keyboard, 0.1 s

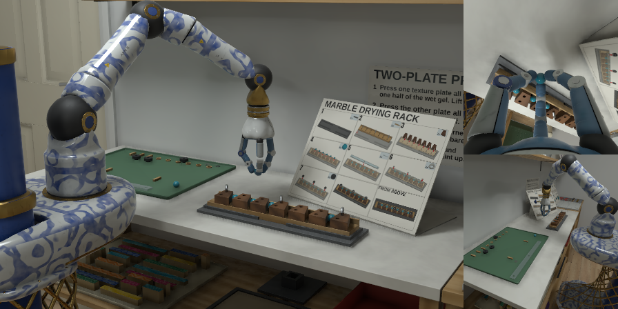R 67 501 1718, -1 100 0, 90 1 -43, 15, tips 0 -16 147, 14 8 147, -13 7 146. Base. Camera 597, 0 26 97, 100 1 0

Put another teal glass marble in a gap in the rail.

> d14 s23 x15
